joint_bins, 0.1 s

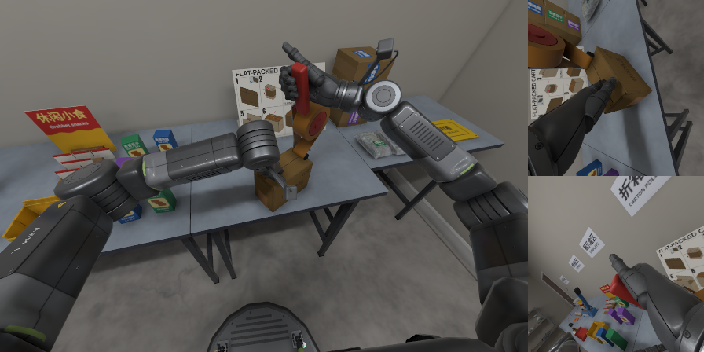R joints 63 49 -47 100 124 -30 34, 519 -80 1188, -17 98 -9, 97 18 17, 0, tips 65 96 79, 22 41 80, 5 39 75, -12 38 70, -29 46 71. L joints 77 11 -76 103 48 -98 24, 444 -22 944, 14 46 -88, -63 72 28, 30, tips 55 -104 74, 27 -144 97, 5 -153 102, -18 -144 97, -40 -123 85. Torso joints 285. Base. Head -6 46. Camera 93 -10 1373, 66 -7 -75, -11 -99 0

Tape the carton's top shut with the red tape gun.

127 128 128 128 128 128 128 0 128 128 128 128 128 127 128 128 128 128 128 128 128 128 128 128 128 128 128 128 128 128 38 128 128 128 128 128 128 128 128 128 128 128 128 128 128 128 128 128 128 128 128 128
